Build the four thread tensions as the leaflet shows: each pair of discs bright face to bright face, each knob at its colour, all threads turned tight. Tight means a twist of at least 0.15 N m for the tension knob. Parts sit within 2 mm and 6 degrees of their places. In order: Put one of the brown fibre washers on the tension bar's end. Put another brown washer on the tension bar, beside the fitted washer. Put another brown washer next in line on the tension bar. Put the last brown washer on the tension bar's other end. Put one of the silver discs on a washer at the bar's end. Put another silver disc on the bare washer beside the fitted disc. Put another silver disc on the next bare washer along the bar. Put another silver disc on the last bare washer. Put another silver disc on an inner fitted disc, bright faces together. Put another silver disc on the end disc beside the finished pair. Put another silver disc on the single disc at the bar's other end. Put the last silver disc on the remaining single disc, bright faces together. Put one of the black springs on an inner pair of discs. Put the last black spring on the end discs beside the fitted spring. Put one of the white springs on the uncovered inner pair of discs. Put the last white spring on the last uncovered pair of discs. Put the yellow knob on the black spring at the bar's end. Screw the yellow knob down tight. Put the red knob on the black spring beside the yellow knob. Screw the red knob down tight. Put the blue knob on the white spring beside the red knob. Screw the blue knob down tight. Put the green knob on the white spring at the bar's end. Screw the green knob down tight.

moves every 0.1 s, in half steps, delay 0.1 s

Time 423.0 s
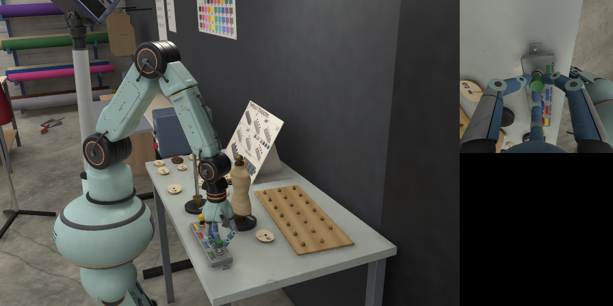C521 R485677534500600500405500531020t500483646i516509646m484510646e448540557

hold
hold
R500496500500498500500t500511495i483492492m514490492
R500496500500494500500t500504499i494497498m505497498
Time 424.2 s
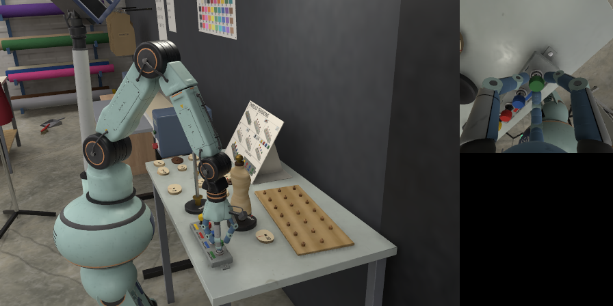C521 R485677534500600500429500430031t500477646i521512646m480512646e448540557

R500500500500394500500
R500502500500392500500
R500500500502390501500
R500500500502390501500
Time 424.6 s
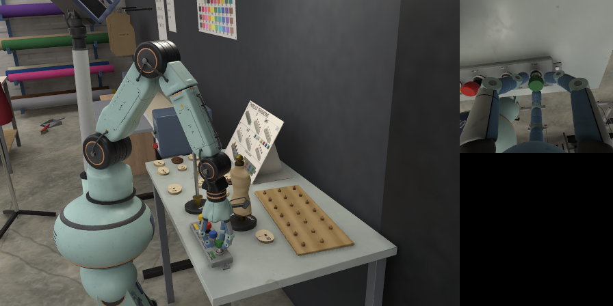C521 R485677534500600500503500400031t500477646i521512646m480512647e448540557

R500500500500392500500
R498502499500394500500
R500502500500394500500
R500500500502394501500
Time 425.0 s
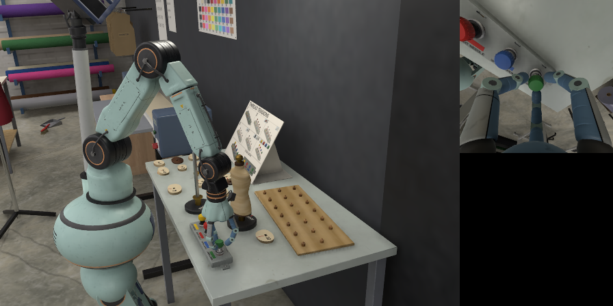C521 R485677534500600500566500425031t500477646i521512646m480512647e448540557

R500500500502390501500
R500500500500392500500
R500500500500392500500
R500500500500392500500
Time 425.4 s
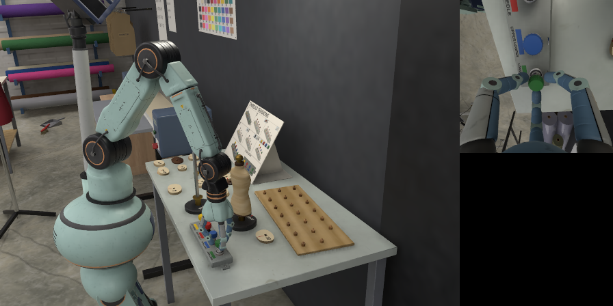C521 R485677534500600500600500508031t500477646i521512646m480512647e448540557

R500502500500394500500
R500502500500394500500
R500500500500392500500
R500500500500392500500
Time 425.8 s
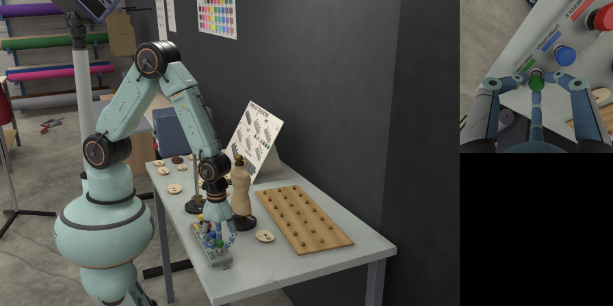C521 R485677534500600500564500577031t500477646i521512646m480512647e448540557

R500500500500392500500
R500500500500390500500
R500500500500394500500
R499502502500394500500
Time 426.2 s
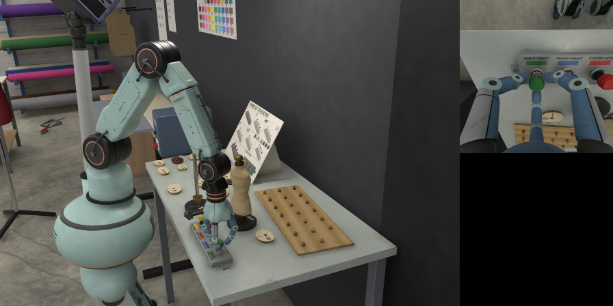C521 R485677534500600500487500599031t500477646i521512646m480512647e448540557

R499502502500394500500
R500500500500398500500
R500500500500438500500
R500500500500478500500
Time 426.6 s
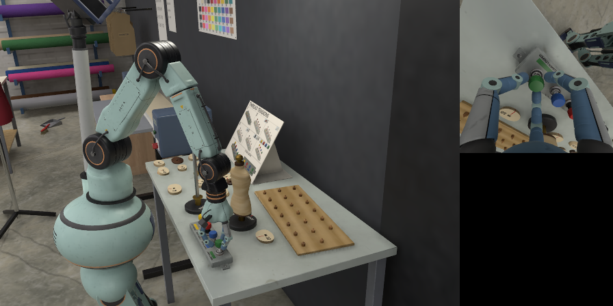C521 R485677534500600500435500576031t500477646i521512646m480512647e448540557

hold
hold
R500500500500504500500t500504500i496498500m504497500
R500500500500506500500
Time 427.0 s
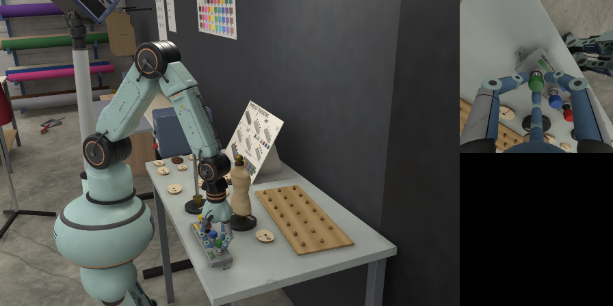C521 R485677534500600500435500576030t500478646i520511647m480512647e448540557

R500500500500508500500t500504501i496498500m504497500
R500500500500518500500i496498500m505497500
R500500500500554500500t500501499i499499499m502499499
R500500500500588500500t500507496i491495495m509495495
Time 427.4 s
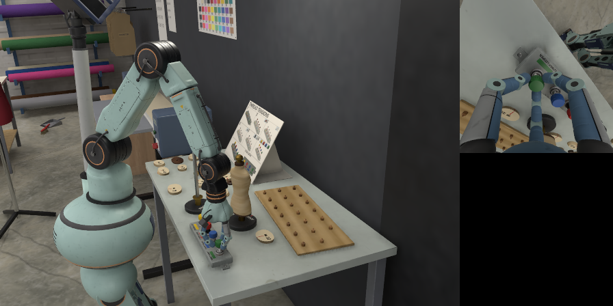C521 R485677534500600500461500592023t500480647i518509647m484510647e448540557

R500500500500604500500t500513494i484491491m516490491
R500500500500606500500t500516492i479489488m520488487
R500500500500608500500i480490489m519488488
R500500500500608500500
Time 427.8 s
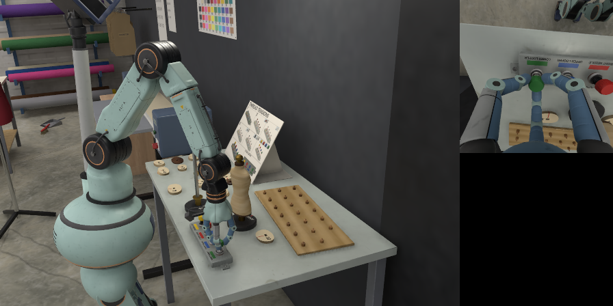C521 R485678534500600500538500593020t500482646i516509646m485509646e448540557

R500498500500608500500
R500498500500610500500
R500500500500606500500
R500500500500606500500
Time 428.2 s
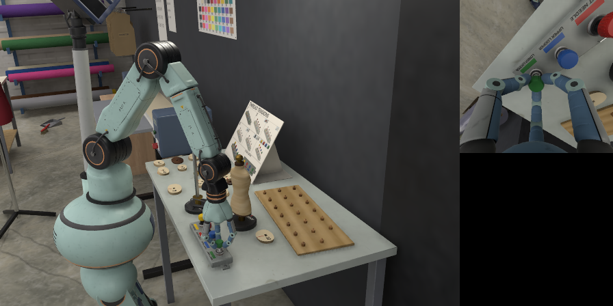C521 R485678534500600500594500535020t500482646i516509646m485509646e448540557

R499498502500610500500
R499498502500608500500
R500500500500608500500
R500500500500608500500
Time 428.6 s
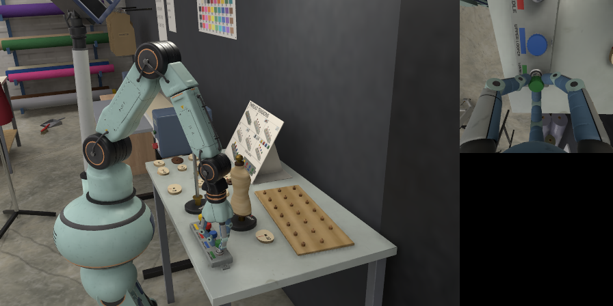C521 R485678534500600500590500457020t500482646i516509646m485509646e448540557

R499498502500608500500
R499498502500608500500
R500500500500608500500
R500500500500610500500
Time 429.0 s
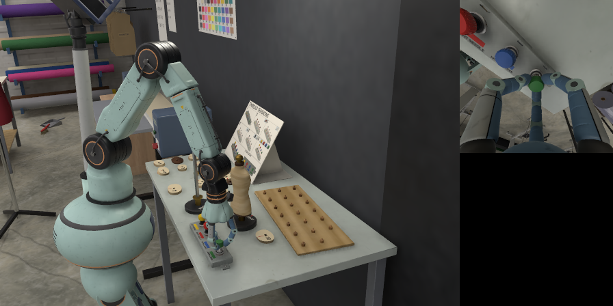C521 R485678534500600500530500405020t500482646i516509646m485509646e448541557

R500498500500610500500m518487488
R500498500500606500500
R499500502498608499500
R499500502498608499500
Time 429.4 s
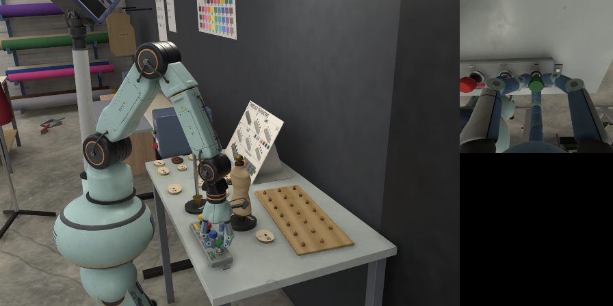C521 R485678534500600500461500408020t500482646i516509646m485509646e448540557

R500498500500608500500
R500498500500608500500
R502500501500606500500
R500500500500606500500
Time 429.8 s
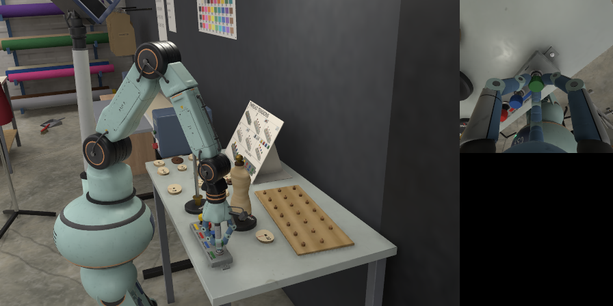C521 R485678534500600500406500465020t500482646i516509646m485509646e448540557

R500498500500608500500
R500498500499600502500
R500500500499562502500
hold
